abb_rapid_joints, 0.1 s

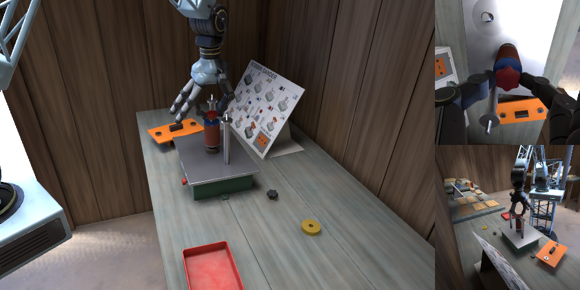R joints 10 27 13 104 -8 49 -145, 700 0 245, 0 0 -100, -88 47 0, 30, tips 0 -28 176, 30 116 165, 0 26 178, -30 120 161. Torso joints 468. Camera 56 -635 663, 62 59 -52, 68 -73 -1
MoveAbsJ [10.3,27.5,13.3,104.4,-8.4,48.9,-144.8], vmax, fine, tool0;
g_MoveTo 30.3;
Set_thumb [0.0,-27.7,175.7];
Set_index [30.3,116.0,164.5];
Set_middle [0.0,25.9,178.0];
Set_ring [-30.3,119.8,161.1];
Set_torso [468.2];

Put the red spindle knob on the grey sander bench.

MoveAbsJ [13.4,27.7,17.4,104.3,-10.8,49.3,-158.5], vmax, fine, tool0;
g_MoveTo 15.2;
Set_thumb [0.0,-11.4,170.2];
Set_index [30.3,109.9,168.6];
Set_middle [0.0,-1.2,167.3];
Set_ring [-30.3,111.6,167.2];
